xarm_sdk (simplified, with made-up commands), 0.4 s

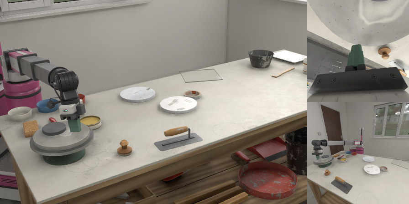R 740 -863 144, 12 -12 -99, 2 99 -12, 0. Camera 1398 -2091 822, -25 88 -39, 97 26 -4
arm.set_servo_cartesian([740.1, -862.9, 143.6, -173.3, 7.1, 179.6])
arm.set_gripper_position(0)

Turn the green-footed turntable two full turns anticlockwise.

arm.set_servo_cartesian([740.4, -862.4, 140.6, -173.1, 7.0, 179.6])
arm.set_gripper_position(2)
